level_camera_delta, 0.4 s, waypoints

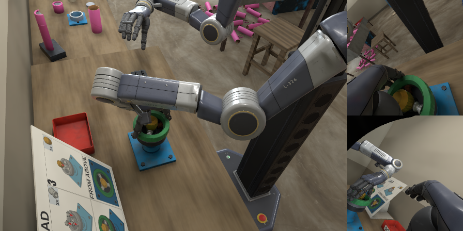R -84 548 804, -6 65 -75, -24 -74 -62, 96, tips 15 -12 123, 21 106 124, 4 106 125, -13 107 122, -28 104 102. L -22 639 520, 0 100 0, -77 0 -64, 96, tips 16 13 123, 22 -107 124, 4 -105 125, -13 -101 122, -28 -99 105. Base. Camera 761, 5 75 66, 100 -6 0

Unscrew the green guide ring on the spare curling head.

R500500500t500500500i500500500r500500500 L502501504500399500493t500452503i498526505m500512501r500503500l500500500 B500500500
